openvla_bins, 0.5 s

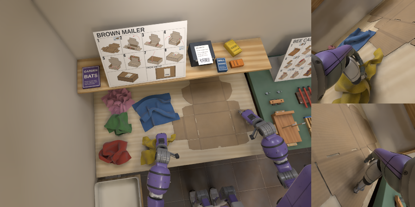R 587 95 1229, 27 14 95, -54 -80 27, 62, tips 14 -6 125, 15 99 126, 6 43 75, -10 40 66. L 47 240 1185, 1 32 95, 5 95 -32, 0, tips 18 -38 104, 20 -53 105, 6 -45 63, -10 -43 56. Base. Camera 1216, -1 -32 -95

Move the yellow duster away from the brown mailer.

128 128 128 128 128 128 93 126 141 129 128 113 130 128 128 124 128 128 124 106 132 132 128 128 128 2 127 137 132 126 117 131 128 129 133 128 129 132 128 128 128
